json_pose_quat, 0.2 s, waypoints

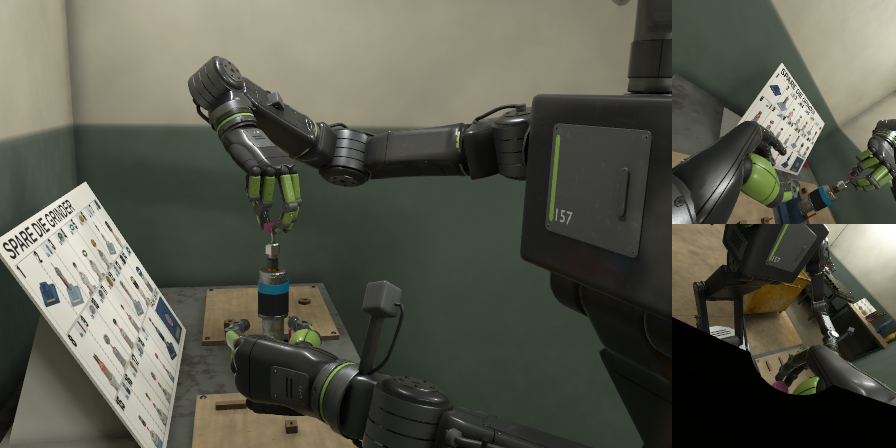R 436 -266 227, -1 0 -100, -48 88 1, 20, tips 16 30 124, 24 64 125, 6 65 125, -10 42 56, -22 41 51. L 499 -25 162, -18 -98 0, -98 18 0, 25, tips 15 -19 124, 15 -74 125, 7 -43 74, -10 -40 66, -21 -39 59. Base. Camera 651 617 415, -33 -92 -20, -94 33 2
{"right": {"position": [0.436, -0.266, 0.227], "rotation": [0.003, 0.246, -0.969, -0.003], "gripper": 0.020, "thumb": [0.016, 0.030, 0.124], "index": [0.024, 0.064, 0.125], "middle": [0.006, 0.065, 0.125], "ring": [-0.010, 0.042, 0.056], "little": [-0.022, 0.041, 0.051]}, "left": {"position": [0.499, -0.025, 0.162], "rotation": [0.545, 0.451, -0.543, 0.452], "gripper": 0.025, "thumb": [0.015, -0.019, 0.124], "index": [0.015, -0.074, 0.125], "middle": [0.007, -0.043, 0.074], "ring": [-0.010, -0.040, 0.066], "little": [-0.021, -0.039, 0.059]}, "base": [0.000, 0.000, 0.000]}

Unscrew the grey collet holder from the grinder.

{"right": {"position": [0.436, -0.266, 0.225], "rotation": [0.004, 0.256, -0.967, -0.002], "gripper": 0.024, "thumb": [0.016, 0.027, 0.124], "index": [0.024, 0.067, 0.125], "middle": [0.006, 0.068, 0.125], "ring": [-0.010, 0.041, 0.056], "little": [-0.021, 0.041, 0.051]}, "left": {"gripper": 0.024, "index": [0.015, -0.075, 0.126]}}
